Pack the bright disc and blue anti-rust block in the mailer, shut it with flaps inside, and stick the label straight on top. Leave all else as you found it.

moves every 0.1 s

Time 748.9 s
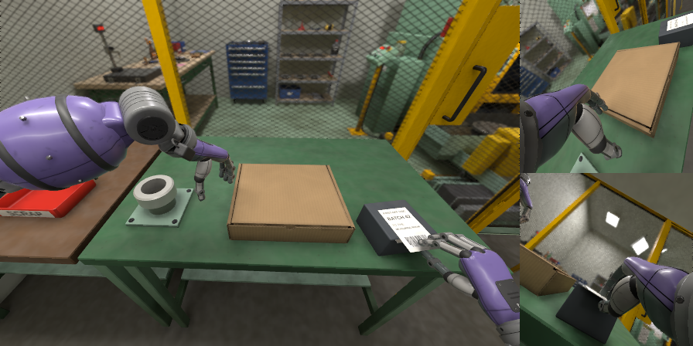C539 R589598302490554583493416554007t515534624i521557625m504555625r488556622e625531220 L474583336496600492438491422072t515497625i521410625m504409625r488410622e398542281 E500539

Rt500504500i500495500m500495500r500495500
Rt500504500i500495500m500496500r500496500
Rt501500500i500498500m500499500r500496500
Rt502516494i499491496m500495497r500496500
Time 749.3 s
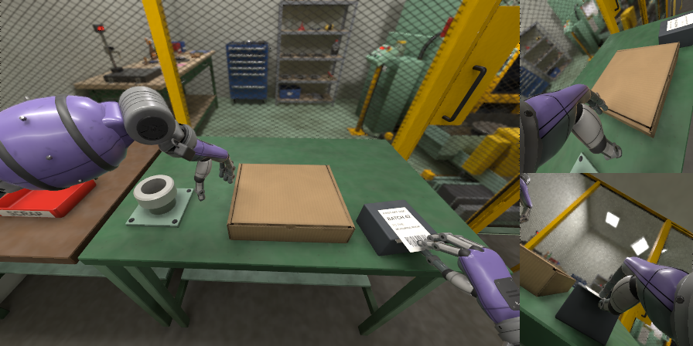C539 R589598302490554583493416554002t515536624i521553626m504553626r488551622e625531220 L474583336496600492438491422072t515497625i521410625m504409625r488410622e398542281 E500539

R500498501t504532484i498483491m501490494
R500494501t506541475i498477487m501486492r501493497
R500489501t506539477r501492496
R499483502r501492496
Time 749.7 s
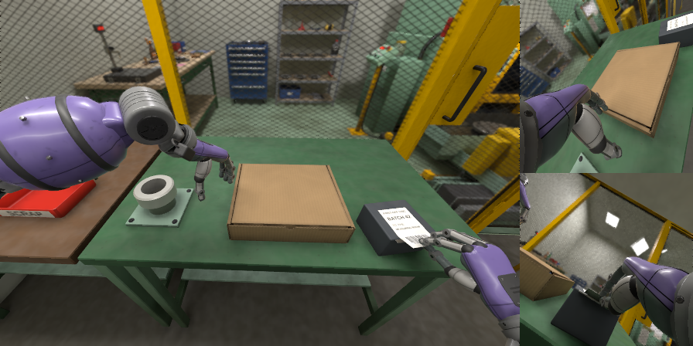C539 R588594302490554583493416554000t515541622i522551624m502551624r487549622e625529220 L474583336496600492438491422072t515497625i521410625m504409625r488410622e398542281 E500539

R499474506i497477488r502491496
R499468510i497477487m503487493r502494497
R498463514i498475486r500499500
R498464517t506533480i498474485
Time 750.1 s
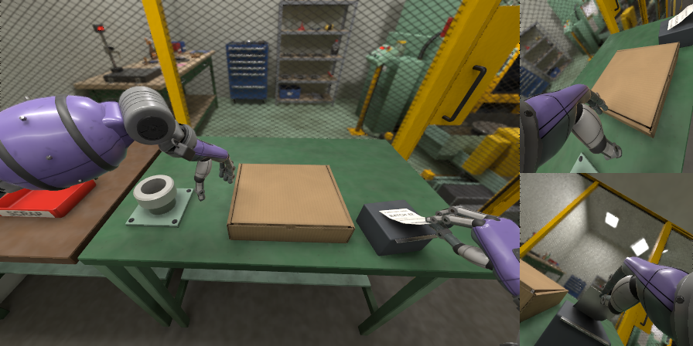C539 R588581307490555583493416554000t515544622i521552625m505552625r489543619e623520217 L474583336496600492438491422072t515497625i521410625m504409625r488410622e398542281 E500539

R498472514
R499481510m500485491r500499500
R499491504
hold
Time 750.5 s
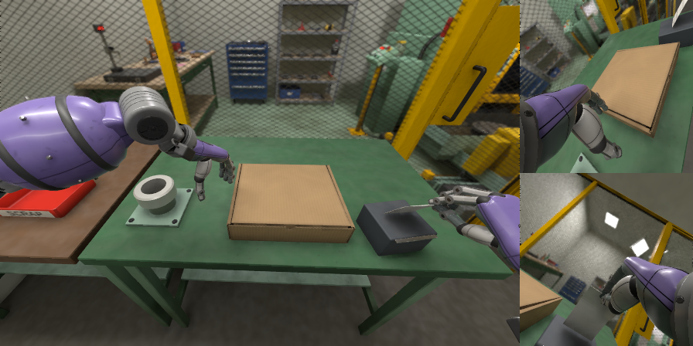C539 R587574311490555583494416554000t514543622i521552625m502552625r488542619e622515216 L474583336496600492438491422072t515497625i521410625m504409625r488410622e398542281 E500539

R500500500
hold
R499500501
R494500504 L500501501
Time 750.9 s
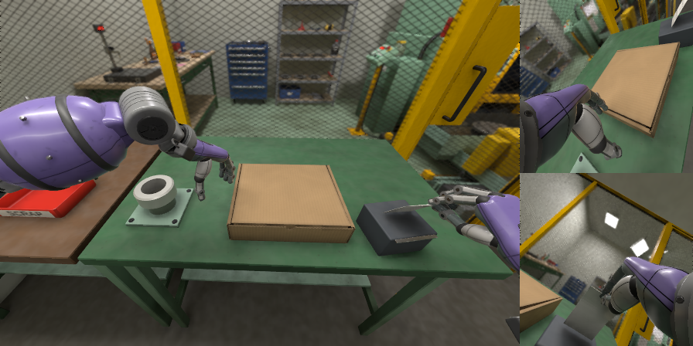C539 R587574311490554583493416554000t514543622i521552625m502552625r488542619e622515216 L474583336496600492438491422072t515497625i521410625m504409625r488410622e398542281 E500539

R488499508499501500500 L501501503500501500500
R477499515499502500500 L502501505500502500500
R467498521498503500500 L502501507500502500500
R457498527497503500500 L502502509500503500500
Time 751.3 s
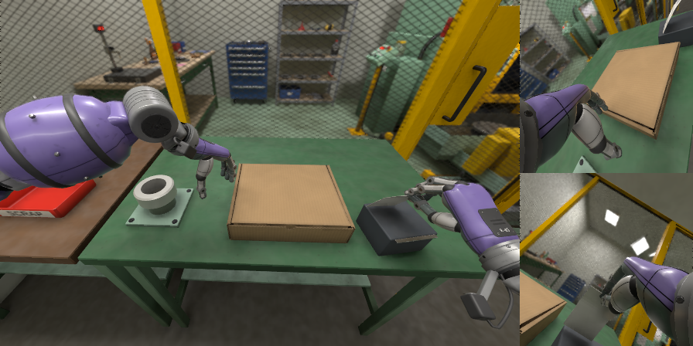C539 R577574318493556582495417556000t514543622i521552625m502552625r488542619e624523219 L474583339496600492437491423072t515497625i521410625m504409625r488410622e399543282 E500539

R451498531497504500500 L503503510500504500500
R448498533497504500500 L503503511500504500500
R448497533497504499500t506532481m503485490e483576546 L503503511500503500500e506498505
R447497533497504499500e472569555 L503502511501503500500
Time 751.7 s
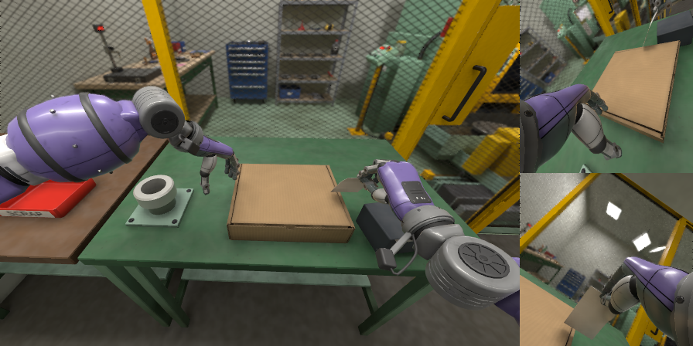C539 R556573332497560580498420560000t515543622i521552625m503552625r488542619e622552233 L476585343495600492433491427072t515497625i521410625m504409625r488410622e402543284 E500539

R446498534498504499500 L503502511501503500500
R447499533497504500500 L503504510500504500500
R449499531497504500500 L503503510500504500500
R451502526498504500500 L502502510500504500500
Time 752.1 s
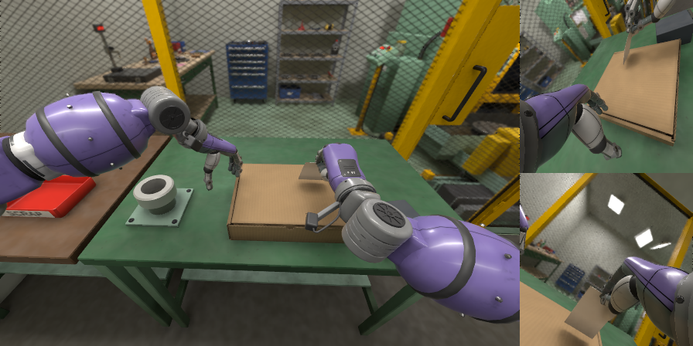C539 R535573345502563577502423563000t515543622i521552625m504552625r488542619e605573257 L477586347495600493429491431072t515497625i521410625m504409625r488410622e405543286 E500539

R454507520498503500500 L503502510500503500500
R464514508499502500500 L502502509500503500500
R473519498 L502502506
R483524489 L501501504
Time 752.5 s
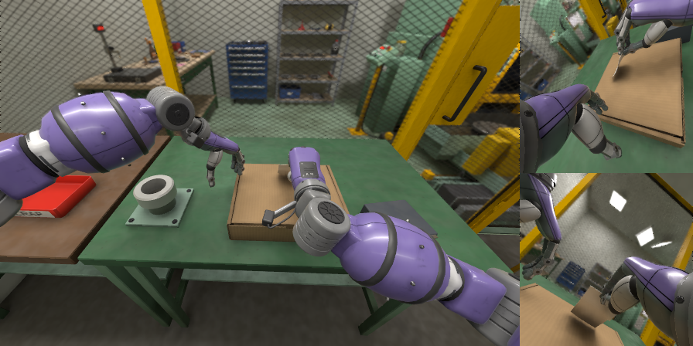C539 R521579348504564577503423564000t515543622i521552625m504552625r488542619e589582267 L478587350495600493426491433072t515497625i521410625m504409625r488410622e408544288 E500539

R492524485
R496525484 L501500501500501500500
R499522486e502506490
R499519488t505531482i498473484m501484490 L500500500
